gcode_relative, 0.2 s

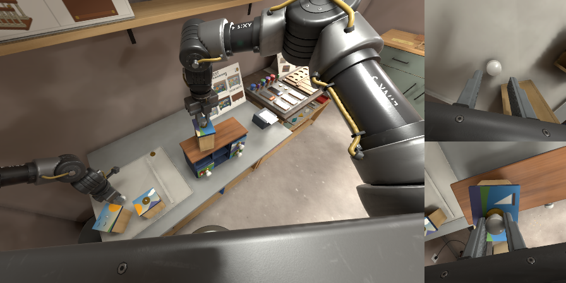R 537 -1 369, 1 0 -100, 43 -90 1, 26. L 357 430 71, 0 0 -100, -61 -79 0, 40. Base. Camera 122 -5 795, 59 -5 -81, -8 -100 0

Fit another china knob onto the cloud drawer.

T1 G91 G1 X1.0 Y0.0 Z-0.2 A-0.1 B-0.1 C-8.9 S0.3
T2 G91 G1 X0.5 Y0.8 Z-10.8 A0.2 B-0.1 C2.0 S39.8
